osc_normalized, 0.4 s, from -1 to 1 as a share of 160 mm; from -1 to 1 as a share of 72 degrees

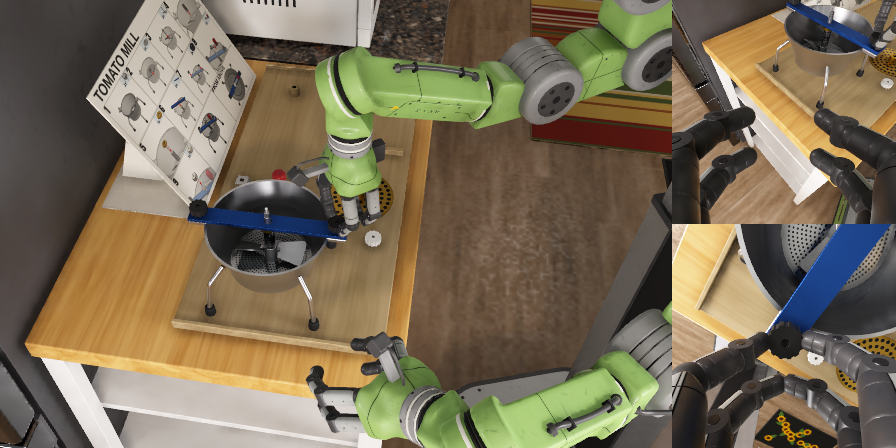R 473 -113 177, -1 0 -100, 28 -96 0, 21, tips 18 -17 146, 18 20 147, -18 5 142, -18 -5 142. L 535 167 222, 38 -72 -58, -88 -47 0, 44, tips 18 30 146, 18 -30 146, -18 -30 146, -18 30 146. Base. Camera 629 595 1003, -12 -64 -76, -98 19 0

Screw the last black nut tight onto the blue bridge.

[0.000, 0.023, -0.005, 0.005, 0.001, -0.168, 0.63, -0.001, -0.122, 0.055, 0.000, 0.179, 0.078, 0.000, 0.095, 0.045, 0.000, -0.091, 0.046, 0.000, 0.000, 0.000, 0.000, 0.000, 0.000, 0.29, 0.000, 0.000, 0.000, 0.000, 0.000, 0.000, 0.000, 0.000, 0.000, 0.000, 0.000, 0.000, 0.000, 0.000, 0.000]
